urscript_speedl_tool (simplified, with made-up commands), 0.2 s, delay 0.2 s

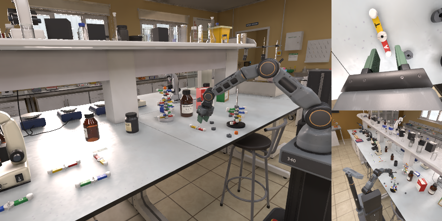R 225 395 1191, -16 94 29, 86 -1 50, 40. Base. Camera 1369, -1 26 97, 100 5 0

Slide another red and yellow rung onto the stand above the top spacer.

speedl(in_tool([-0.010, -0.001, 0.029, 0.03, 0.06, -0.13]), a=5)
rq_move(147)
set_base([0.000, 0.000, 0.00])
